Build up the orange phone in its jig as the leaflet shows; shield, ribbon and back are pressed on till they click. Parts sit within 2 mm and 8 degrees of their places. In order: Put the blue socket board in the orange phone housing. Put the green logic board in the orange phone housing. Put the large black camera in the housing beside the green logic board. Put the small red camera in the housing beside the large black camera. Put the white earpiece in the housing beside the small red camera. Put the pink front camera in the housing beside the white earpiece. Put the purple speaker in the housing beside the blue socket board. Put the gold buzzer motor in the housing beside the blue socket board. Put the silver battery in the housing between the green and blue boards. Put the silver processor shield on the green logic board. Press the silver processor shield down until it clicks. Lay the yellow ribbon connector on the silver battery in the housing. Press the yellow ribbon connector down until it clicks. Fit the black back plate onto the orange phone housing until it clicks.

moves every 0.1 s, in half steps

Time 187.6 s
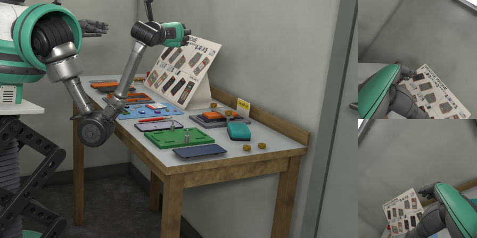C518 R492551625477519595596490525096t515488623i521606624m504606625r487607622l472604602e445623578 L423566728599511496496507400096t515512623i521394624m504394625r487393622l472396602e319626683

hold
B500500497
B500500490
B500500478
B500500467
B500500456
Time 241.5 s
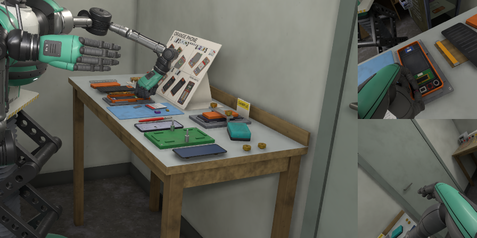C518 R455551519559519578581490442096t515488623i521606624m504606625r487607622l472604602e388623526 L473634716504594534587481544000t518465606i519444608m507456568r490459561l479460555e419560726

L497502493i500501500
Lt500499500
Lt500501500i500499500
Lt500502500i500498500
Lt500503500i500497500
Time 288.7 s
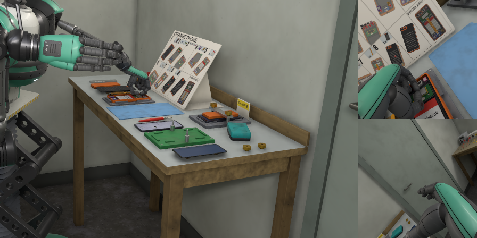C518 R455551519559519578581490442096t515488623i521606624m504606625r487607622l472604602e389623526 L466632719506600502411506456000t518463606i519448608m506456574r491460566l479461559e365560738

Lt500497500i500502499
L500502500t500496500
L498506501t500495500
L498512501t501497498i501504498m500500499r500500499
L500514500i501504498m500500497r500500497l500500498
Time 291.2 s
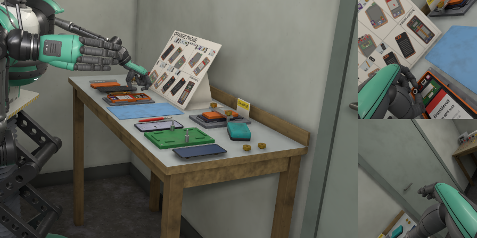C518 R455551520559519578581490442096t515488623i521606624m504606625r487607622l472604602e389623526 L464629722505600501401505485007t518468607i518437608m506457571r490460562l478461557e358559736

L490498519501538502500m500500503r500500502
L491496521503538501500r500500502
L492498518503540501500r500500502l501500501
L490498519501540502500r500500502
L490500519501538502500
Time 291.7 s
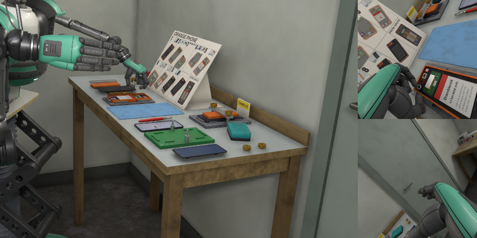C518 R455551519559519578581490442096t515488623i521606624m504606625r487607622l472604602e389623526 L462628726504600501401504515007t518469607i518437608m507457574r490460565l479461559e356555736

L490500519501538502500l500500501
L492500518501540502500
L492500518501540502500
L492500516501540502500e512520504
L490500517498538501500e517520504
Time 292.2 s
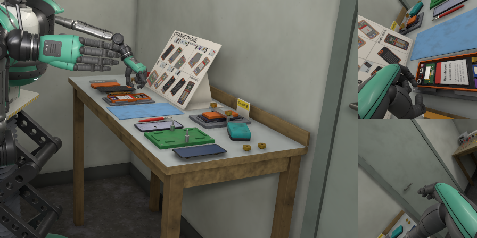C518 R455551519559519578581490442096t515488623i521606624m504606625r487607622l472604602e389623526 L460628731503600501413502550008t518469607i518437608m507457574r490460566l479461560e358558736

L490500519498538501500e517516504
L490500519501540502500
L492500518501540502500
L492500518501540502500
L492502518501538502500
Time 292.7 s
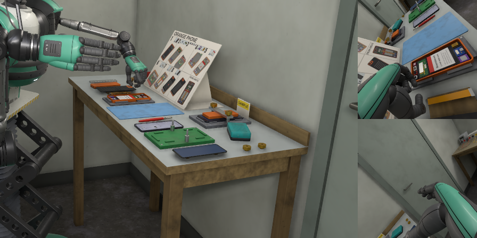C518 R455551519559519578581490442096t515488623i521606624m504606625r487607622l472604602e389623526 L458628736502600500432502574008t518469607i518437608m507457574r490460566l479461560e364561737

L492502516501538502500
L492504516499536503500
L493502516498532501500
L496502510500520500500
hold
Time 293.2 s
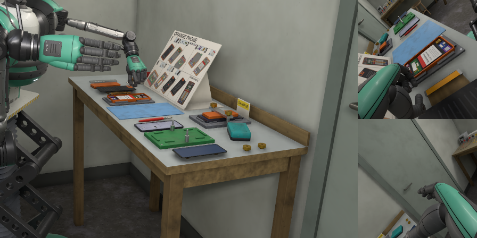C518 R455551520559519578581490442096t515488623i521606624m504606625r487607622l472604602e389623526 L456629739502600499456502590008t518469607i518437608m507457574r490460566l479461560e371561738

hold
hold
L496518500501498502500
L493536499501496502500
L494540500501496502500
L498526501
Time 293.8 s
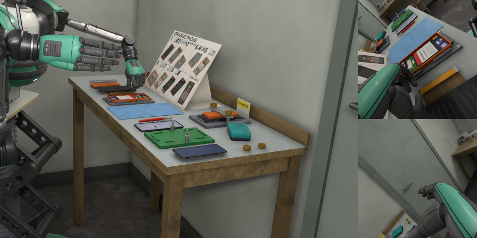C518 R455551519559519578581490442096t515488623i521606624m504606625r487607622l472604602e389623526 L455634739501600500454501589008t518469607i518437608m507457574r490460566l479461560e372561738

L500514500
hold
L500502500
hold
Lt500495500i501505500
hold
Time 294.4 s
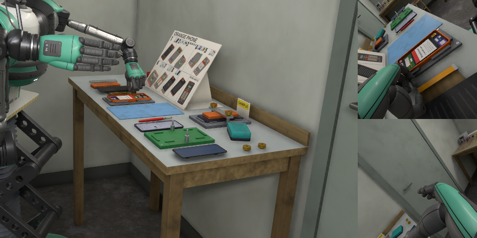C518 R455551519559519578581490442096t515488623i521606624m504606625r487607622l472604602e389623526 L455636739501600500454501589006t518468607i518438608m507457574r490460566l479461560e373561739

Li501505500
Li500505500
Lt500501499i500502499m500500499r500500499l500500499
Lt500500498m500500497r500500497l500500498
L500496500t500497498i501503498l500500497
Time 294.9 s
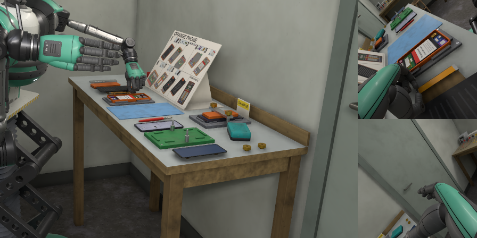C518 R455551519559519578581490442096t515488623i521606624m504606625r487607622l472604602e389623526 L455636739501600500454501589003t518467607i518442608m507457573r490460565l479461559e373561739

L500490500m500500497r500500497
L502478495m500500497l501500498
L505466485r500499498l501499498
L512464465
L521468440
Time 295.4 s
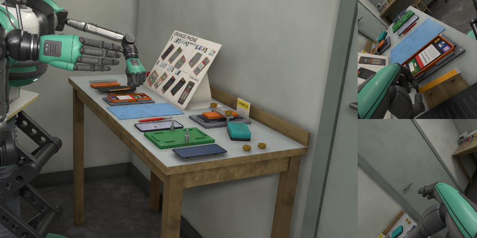C518 R455551520559519578581490442096t515488623i521606624m504606625r487607622l472604602e389623526 L456631738501600500454501589002t517467607i519442608m507456569r490459561l479460556e371560738

L528480421498502501500
L530494414498504501500
L525506425
L518514443500502500500
L511512468
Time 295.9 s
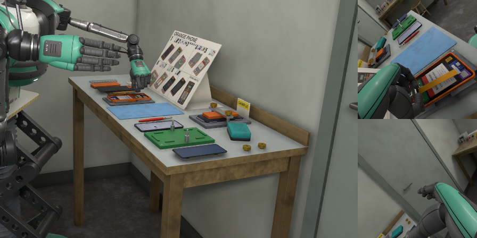C518 R455551519559519578581490442096t515488623i521606624m504606625r487607622l472604602e389623526 L462629718500600500456500590002t517467607i519442608m507456569r490459561l479460555e374560739

L505508485
hold
hold
hold
L500510500500494500500
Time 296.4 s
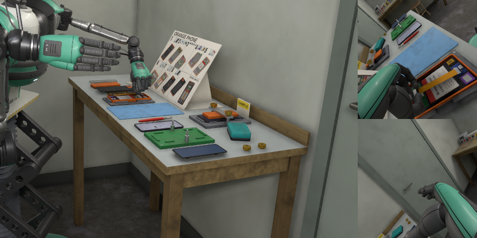C518 R455551519559519578581490442096t515488623i521606624m504606625r487607622l472604602e389623526 L463631716500600499456501590002t517467607i519442608m507456569r490459561l479460555e375560739

L499522498500490500500
L499520498500490500500
L500510500t501498499i500502499
L500502500t500499500i500501500
Lt500501500i500499500
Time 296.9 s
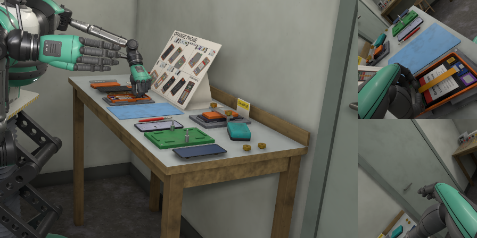C518 R455551519559519578581490442096t515488623i521606624m504606625r487607622l472604602e389623526 L463634716500600499451501587003t517467607i519442608m507456569r490459561l479460555e375560739

Lt500502500i500498500
Lt500503500i500497500
Lt500505500i499494500m500500503r500500502l500500502
Lt500503500m500500504
Lm500500504r500500502
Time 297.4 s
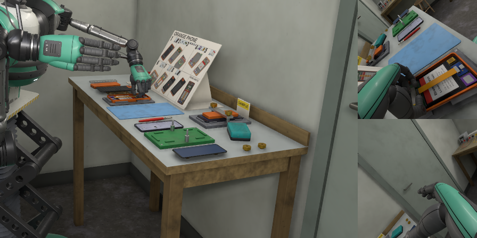C518 R455551519559519578581490442096t515488623i521606624m504606625r487607622l472604602e389623526 L463634716500600499451501587010t517471607i518436608m507457572r490459563l479460557e375560739

L500498500i499498500r500500502l500500502
L500492500m500500502r500500502
L500482500l500501501e492506501
L500478500r500501501l500501501
L500478500r500501501
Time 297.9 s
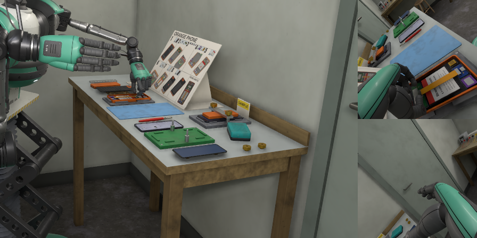C518 R455551519559519578581490442096t515488623i521606624m504606625r487607622l472604602e389623525 L463631716500600499451501587011t517471607i517435608m507457574r490459565l479461559e374561739

L500484500
hold
hold
hold
L500496500499514498500t499505500i499495500
L497490499499528498500t500503500i500498500
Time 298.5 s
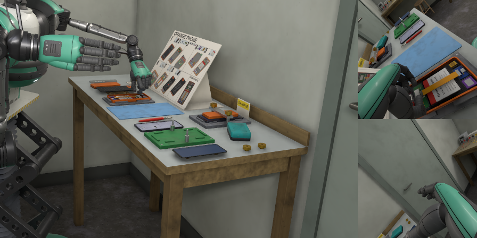C518 R455551519559519578581490442096t515488623i521606624m504606625r487607622l472604602e389623525 L463629716500600499453501588013t517473607i517433608m507457574r490460566l478461559e374560739

L497488499500536500500t499507501i499493500
L495488498500538500500t499510501i499490500
L494488496500540500500t497515508i498485508
L492488497500540500500t498515514i498483517
L491488495500542500500t499512514i499489514
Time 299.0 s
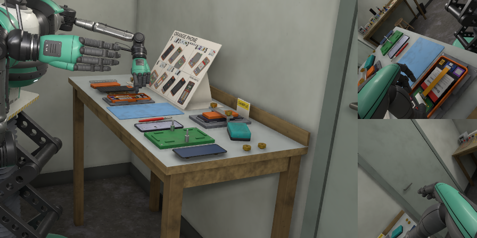C518 R455551519559519578581490442096t515488623i521606624m504606625r487607622l472604602e389623525 L462627715501600499481501598034t515487612i515418614m507457574r490460566l479461559e380560739

L490490496500540500500
L489492494501540502500
L490494496501540502500
L490496496500540500500
L489496494500540500500
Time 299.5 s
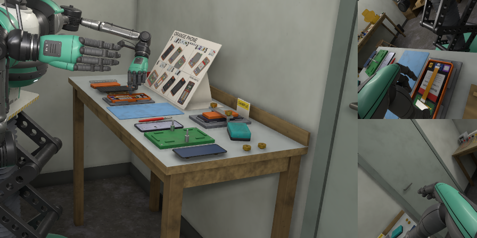C518 R455551519559519578581490442096t515488623i521606624m504606625r487607622l472604602e389623525 L459624714501600499520501598047t515496624i515411624m507457574r490460566l479461559e386560738

L487498495500540500500
L486498493500540500500
L487500495500540500500
L487502495501540502500e524494496
L487504495501540502500e524494496
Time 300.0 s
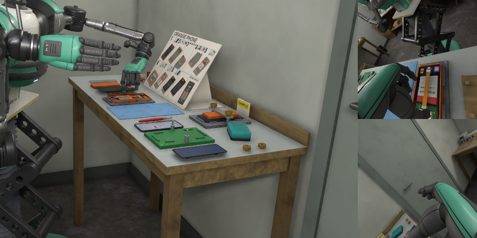C518 R455551519559519578581490442096t515488623i521606624m504606625r487607622l472604602e389623525 L455625713501600499553500585047t515496624i515411624m507457574r490460566l479461559e391560738

L489504494500540500500e520494496
L487506495500542500500e519498499
L489504494500540500500
L491506495500540500500
L490508496500538500500
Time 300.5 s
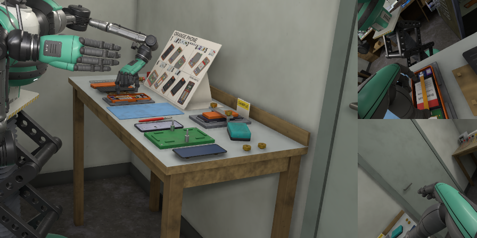C518 R455551519559519578581490442096t515488623i521606624m504606625r487607622l472604602e389623526 L453626711501600499579500562047t515496624i515411624m507457574r490460566l479461559e396559737

L490510497500534500500
L492512497500526500500
L497512497501516502500
L499512498
L500512500
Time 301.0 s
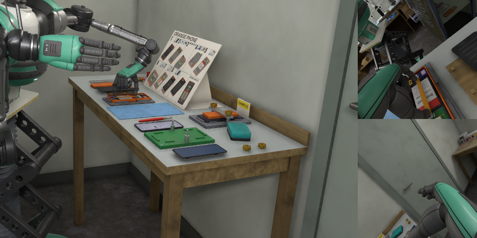C518 R455551519559519578581490442096t515488623i521606624m504606625r487607622l472604602e389623526 L451629711500600499589500545047t515496624i515411624m507457574r490460566l479461559e398559736

L498510501
L498512501
L500514500
L500518500i500499501
L501522502
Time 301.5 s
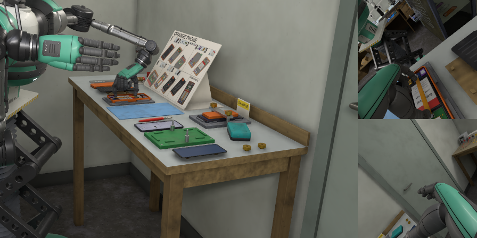C518 R455551519559519578581490442096t515488623i521606624m504606625r487607622l472604602e389623526 L451629711500600500589500545048t515497623i515411624m507457574r490460566l479461559e399559736

hold
Li500498500
Lt499500501
hold
hold
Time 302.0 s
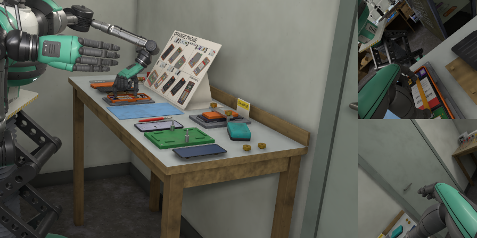C518 R455551519559519578581490442096t515488623i521606624m504606625r487607622l472604602e389623526 L451629711500600500589500545047t516496624i515411625m507457574r490460566l479461559e399559736

hold
hold
hold
L499512503i500498500
L499498503t498504501i500495501
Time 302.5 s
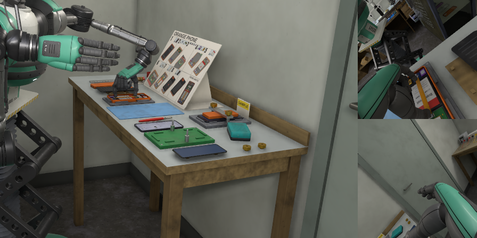C518 R455551519559519578581490442096t515488623i521606624m504606625r487607622l472604602e389623526 L451629711500600500589500545047t515496624i515411625m507457574r490460566l479461559e399559736

L499488503t498507500i500492500
L500476500t499507500i500493500
L499456498t501503500i500499500
L499446498t501500500
L500460500i500502500
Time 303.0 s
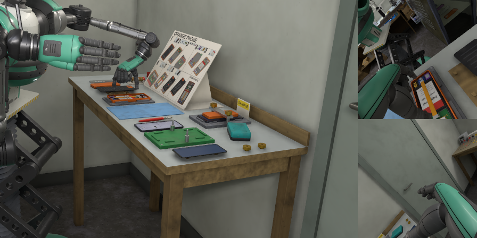C518 R455551519559519578581490442096t515488623i521606624m504606625r487607622l472604602e389623526 L451622711500600500589500545057t514503625i515404625m507457574r490460566l479461559e397559736

hold
L501498502500500500500
hold
L500500500
hold
Lt500502500i502497500m499499511
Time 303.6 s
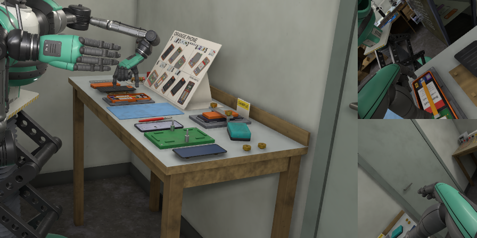C518 R455551519559519578581490442096t515488623i521606624m504606625r487607622l472604602e389623526 L451620711501600500589500545056t515502625i515405625m507457575r490460566l479461559e396558736

Lt500506499i505493500m498486534
Lt501509499i507491499m499456547
Lt501508499i507493499m501443537
Lm502453515
Lm501475502
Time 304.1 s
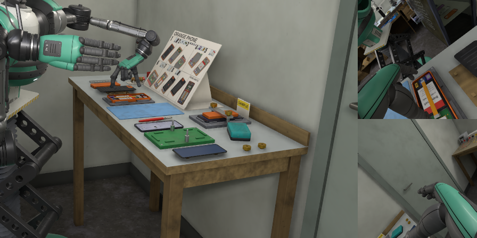C518 R455551519559519578581490442096t515488623i521606624m504606625r487607622l472604602e389623526 L451620711501600500589500545096t515512623i524394624m506399626r490460566l479461559e396558736

Lm500491499
hold
L498498505500492500500t499491501i500505501m500507500
L493494516500480500500t499485501i500511501m500512500
L489494526500470500500t500486501i500512501m500512500
